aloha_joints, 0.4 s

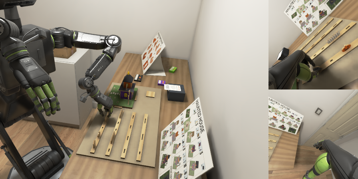R joints 102 46 -65 95 -107 97 -136, 534 -228 428, 0 0 -100, 100 0 0, 96, tips 15 -12 123, 21 106 124, 4 106 125, -13 107 122, -28 104 102. L joints 88 38 -122 122 38 -85 121, 419 195 56, -5 9 -99, -91 -42 0, 7, tips 15 -31 125, 15 -63 126, 7 -44 74, -10 -40 66, -21 -39 60. Torso joints 453. Base. Camera 1039 -524 806, -45 73 -52, 83 56 7
[1.541, 0.671, -2.135, 2.123, 0.669, -1.489, 2.104, 0.08, 0.015, -0.031, 0.125, 0.015, -0.063, 0.126, 0.007, -0.044, 0.074, -0.010, -0.040, 0.066, -0.021, -0.039, 0.060, 1.775, 0.796, -1.140, 1.656, -1.866, 1.696, -2.367, 1.00, 0.015, -0.012, 0.123, 0.021, 0.106, 0.124, 0.004, 0.106, 0.125, -0.013, 0.107, 0.122, -0.028, 0.104, 0.102, 0.453, 0.000, 0.000, 0.000]

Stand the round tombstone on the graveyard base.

[1.539, 0.673, -2.136, 2.122, 0.666, -1.487, 2.104, 0.00, 0.015, -0.036, 0.125, 0.016, -0.057, 0.126, 0.007, -0.044, 0.074, -0.010, -0.040, 0.066, -0.021, -0.039, 0.060, 1.775, 0.796, -1.140, 1.656, -1.866, 1.696, -2.366, 1.00, 0.015, -0.012, 0.123, 0.021, 0.106, 0.124, 0.004, 0.106, 0.125, -0.013, 0.107, 0.122, -0.028, 0.104, 0.102, 0.453, 0.000, 0.000, 0.000]
